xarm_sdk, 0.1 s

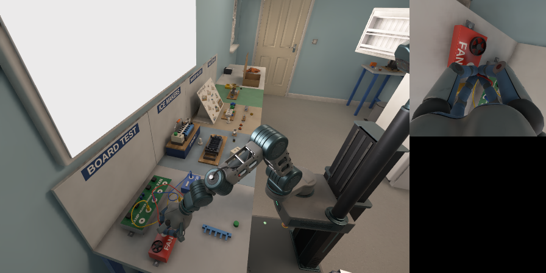R 675 321 85, 55 8 -83, 70 -58 41, 7, tips 0 -11 157, 13 0 157, 0 15 158, -12 0 157. Base. Camera 482 713 824, 8 -82 -57, -99 -11 2
arm.set_servo_cartesian([675.4, 320.6, 85.1, 153.7, -22.0, 60.9])
arm.set_gripper_position(38)
arm.move_thumb(0.0, -11.0, 157.4)
arm.move_index(13.3, 0.0, 156.7)
arm.move_middle(0.0, 15.3, 158.3)
arm.move_ring(-12.4, 0.0, 156.9)
base.move(0.0, 0.0, 0.0)

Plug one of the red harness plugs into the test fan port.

arm.set_servo_cartesian([675.3, 320.7, 69.9, 154.1, -21.7, 60.8])
arm.set_gripper_position(0)
arm.move_thumb(0.0, -5.8, 155.0)
arm.move_index(6.7, 0.0, 154.1)
arm.move_middle(0.0, 4.8, 153.6)
arm.move_ring(-6.4, 0.0, 153.9)
